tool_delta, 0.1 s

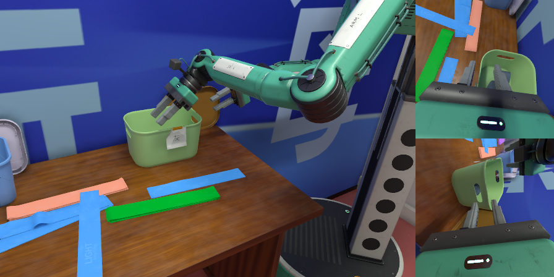R 48 438 1058, -82 38 -43, -33 -93 -17, 28. L -125 418 885, -66 69 -30, -45 -5 89, 40. Camera 593, 2 48 88, 100 -5 0

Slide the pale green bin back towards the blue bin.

R500500500500500500500 L500500500500500500500
